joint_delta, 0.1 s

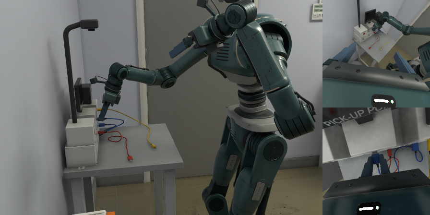R joints 47 17 -44 83 27 -90 40, 589 -130 130, 40 -1 -92, -3 -100 0, 20. L joints 10 57 44 131 -63 93 -10, 314 280 447, 45 -74 -50, -84 -54 3, 110. Torso joints 485. Base. Camera 554 1237 576, -15 -94 -29, -99 17 -2

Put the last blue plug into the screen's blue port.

R508494500479498514492480 L500501496498498498498500
